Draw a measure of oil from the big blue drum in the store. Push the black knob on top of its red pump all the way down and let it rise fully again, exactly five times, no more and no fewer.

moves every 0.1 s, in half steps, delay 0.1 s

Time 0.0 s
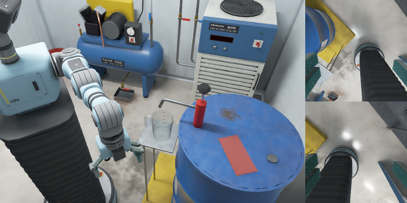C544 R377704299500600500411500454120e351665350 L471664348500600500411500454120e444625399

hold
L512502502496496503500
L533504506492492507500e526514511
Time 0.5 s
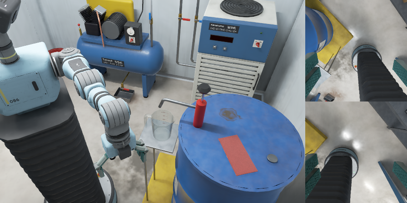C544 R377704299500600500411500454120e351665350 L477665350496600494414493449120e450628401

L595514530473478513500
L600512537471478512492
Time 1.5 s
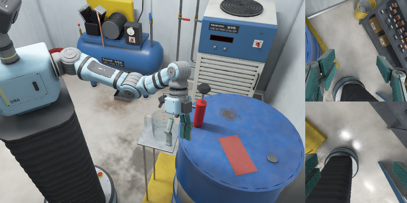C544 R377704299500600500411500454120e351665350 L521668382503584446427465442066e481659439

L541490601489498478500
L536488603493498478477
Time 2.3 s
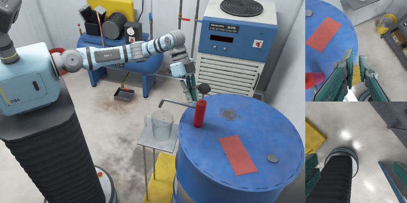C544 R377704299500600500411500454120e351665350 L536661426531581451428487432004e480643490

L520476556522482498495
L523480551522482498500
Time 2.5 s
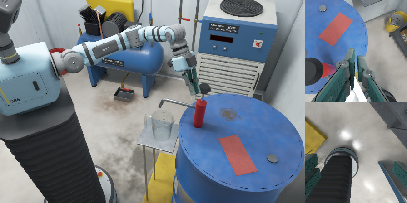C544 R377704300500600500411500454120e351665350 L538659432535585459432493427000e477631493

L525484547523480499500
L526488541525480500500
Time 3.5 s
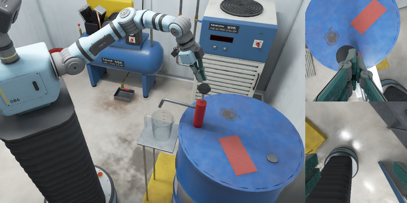C544 R377704299500600500411500454120e351665350 L545655443540591487447512416000e474614485

L537528515
L541538517
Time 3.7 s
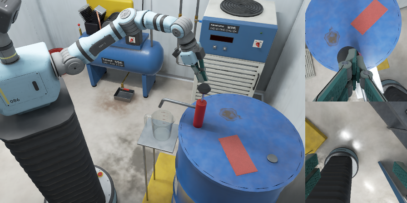C544 R377704299500600500411500454120e351665350 L549658445540591487447512416000e475615483

L534542513
L522546509
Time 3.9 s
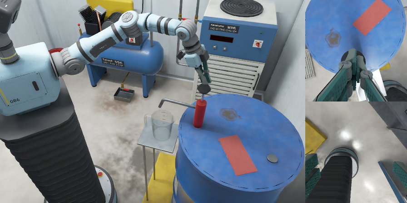C544 R377704299500600500411500454120e351665350 L552662446540591487447511416000e476617481

L509548505
L502548501
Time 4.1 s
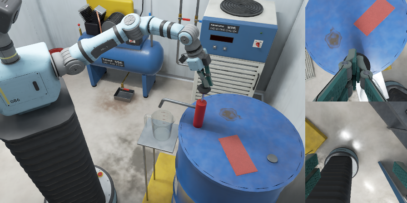C544 R377704299500600500411500454120e351665350 L554667447540591487447512416000e477620482

L500552500
L500548500
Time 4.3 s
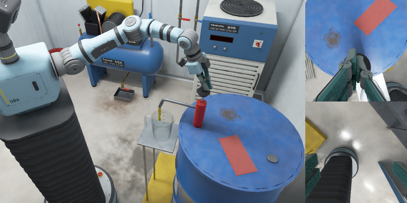C544 R377704299500600500411500454120e351665350 L554672447541590488447512416000e478623483

L502542501
L502536501
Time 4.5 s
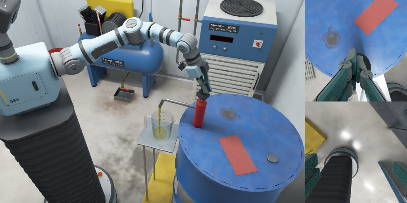C544 R377704299500600500411500454120e351665350 L554676447541590488447513416000e479625484

L502530501
L502526501
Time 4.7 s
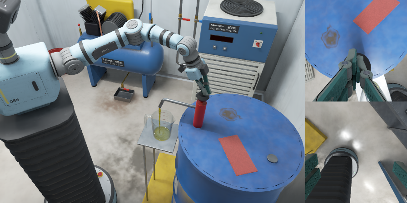C544 R376704299500600500411500454120e351665350 L554678447541590488447513416000e479626485

L502522501
L502522501
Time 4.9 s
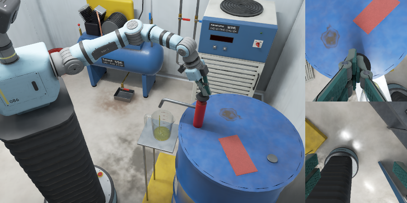C544 R376704299500600500411500454120e351665350 L554678447542590488447513416000e479627485

hold
hold
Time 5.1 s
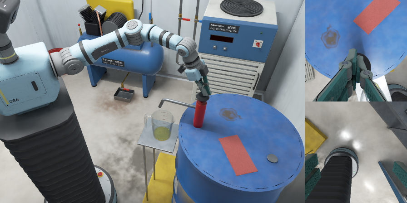C544 R376704299500600500411500454120e351665350 L554678447542590488447513416000e479627485

hold
hold
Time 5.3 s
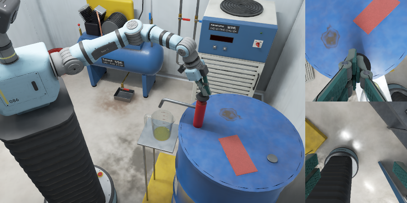C544 R376704299500600500411500454120e351665350 L554678447542590488447513416000e479627485

L502506501
L502488501
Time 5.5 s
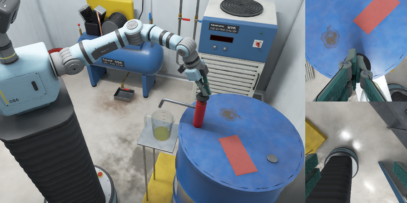C544 R376704299500600500411500454120e351665350 L554678447541590488447513416000e479626485

L502462501
L502448501
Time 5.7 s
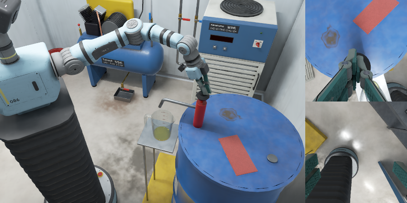C544 R377704299500600500411500454120e351665350 L554673447540591487447512416000e478623484

L502448501
L503456499
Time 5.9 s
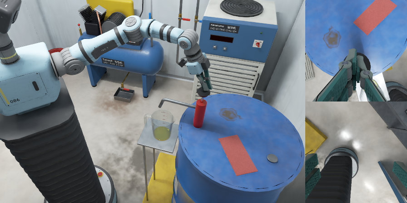C544 R377704299500600500411500454120e351665350 L553667447540591487447512416000e477620482

L503472499
hold
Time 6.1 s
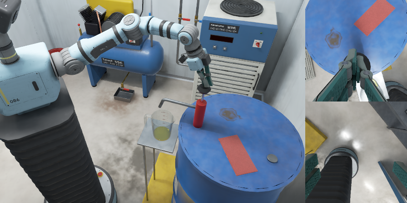C544 R377704299500600500411500454120e351665350 L554664447540591487447512416000e477618480

L502514501
L500536500
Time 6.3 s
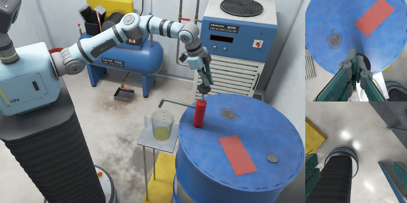C544 R377704299500600500411500454120e351665350 L554665447540591487447512416000e477618481

L500546500
L500554500
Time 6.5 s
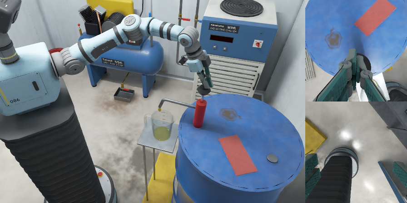C544 R377704299500600500411500454120e351665350 L554669447541590487447512416000e478621482

L500550500
L500546500
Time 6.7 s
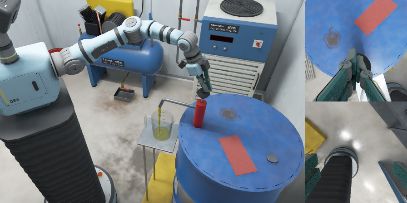C544 R377704299500600500411500454120e351665350 L554674447541590488447513416000e478624484

L500538500
L500530500
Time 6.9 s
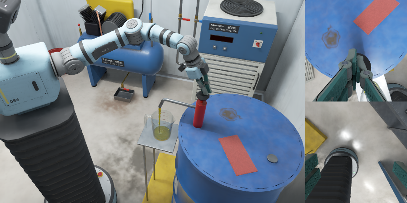C544 R377704299500600500411500454120e351665350 L554677447541590488447513416000e479626484

L500522500
L500518500
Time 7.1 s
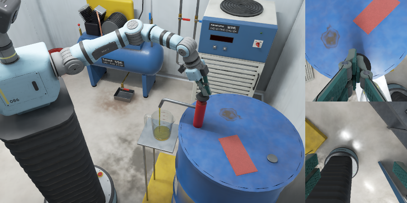C544 R376704299500600500411500454120e351665350 L554678447542590488447513416000e479627485

L500506500
L500488500
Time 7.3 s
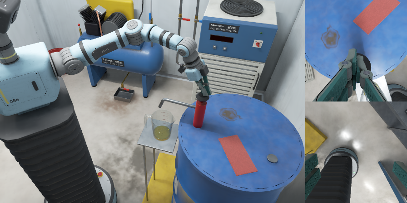C544 R377704299500600500411500454120e351665350 L554678447541590488447513416000e479626485

L500462500
L500446500
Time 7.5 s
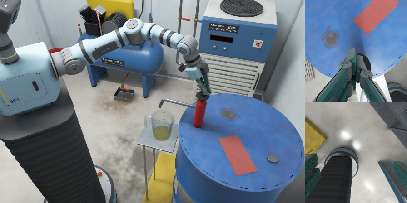C544 R377704299500600500411500454120e351665350 L554673447540591487447512416000e478623484

L500446500
L502454501
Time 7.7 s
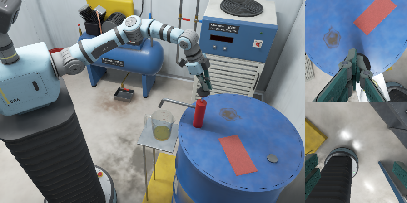C544 R377704299500600500411500454120e351665350 L553667446540591487447512416000e477620482

L502472501
hold
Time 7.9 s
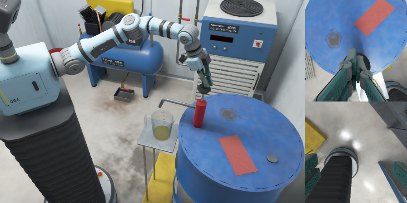C544 R377704299500600500411500454120e351665350 L553664447540591487447512416000e477618481

L503514499
L500534500
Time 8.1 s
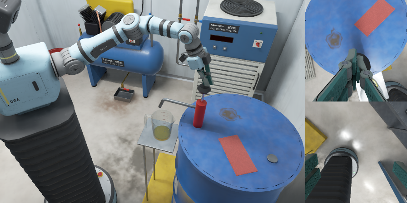C544 R377704299500600500411500454120e351665350 L554665446540591487447512416000e477618481

L500546500
L500554500
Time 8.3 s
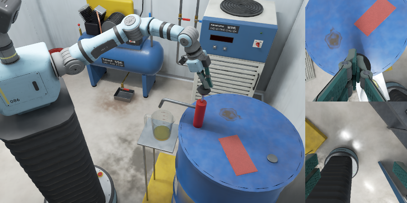C544 R377704299500600500411500454120e351665350 L554669446541591487447512416000e478621482

L500552500
L500544500
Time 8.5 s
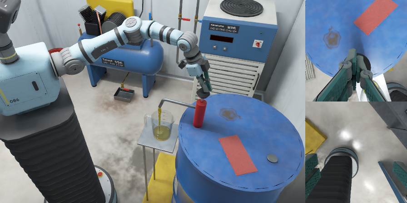C544 R377704299500600500411500454120e351665350 L554674446541590488447513416000e478624484

L500536500
L500528500
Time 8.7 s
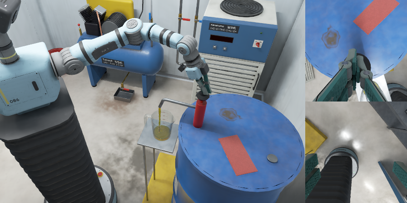C544 R377704299500600500411500454120e351665350 L554677446541590488447513416000e479626484

L500524500
hold
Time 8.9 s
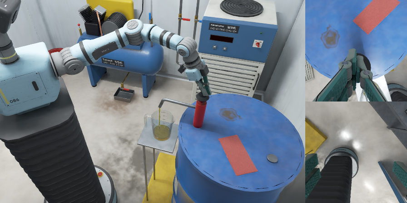C544 R376704299500600500411500454120e351665350 L554678446542590488447513416000e479627485

L500506500
L502488501
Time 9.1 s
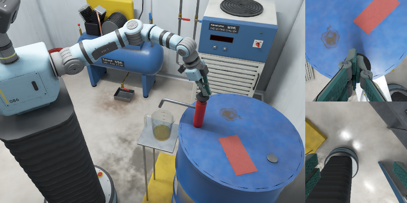C544 R376704299500600500411500454120e351665350 L554678446541590488447513416000e479626485

L502462501
L502446501
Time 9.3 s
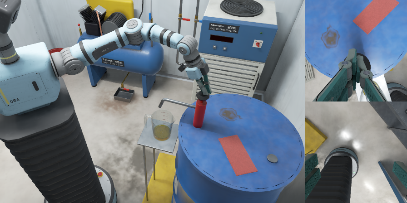C544 R377704299500600500411500454120e351665350 L554673446540591487447512416000e478623483

L502448501
L502456501
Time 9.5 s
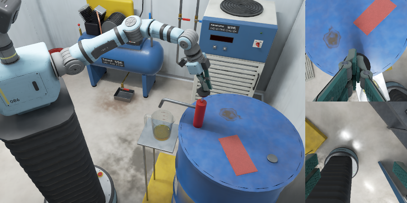C544 R377704299500600500411500454120e351665350 L554667446540591487447512416000e477620482

L502472501
hold
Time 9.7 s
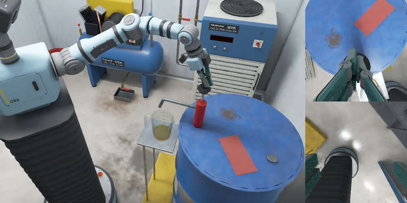C544 R377704299500600500411500454120e351665350 L554664447540591487447512416000e477618480

L502514501
L500534500
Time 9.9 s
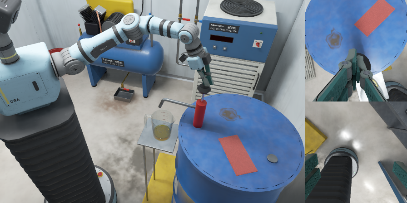C544 R377704299500600500411500454120e351665350 L554665447540591487447512416000e477618481

L500546500
L500552500
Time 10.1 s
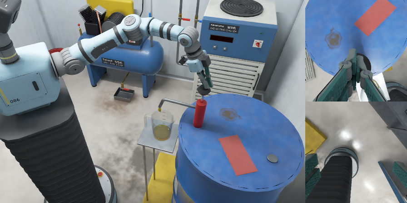C544 R377704299500600500411500454120e351665350 L554669447541590487447512416000e478621482

L500550500
L500544500
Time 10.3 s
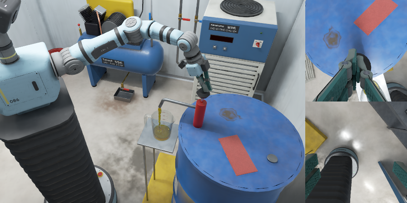C544 R377704299500600500411500454120e351665350 L554674447541590488447513416000e478624484

L500538500
L500530500
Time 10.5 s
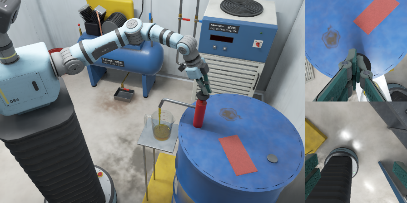C544 R377704299500600500411500454120e351665350 L554677447541590488447513416000e479626485

L500524500
hold
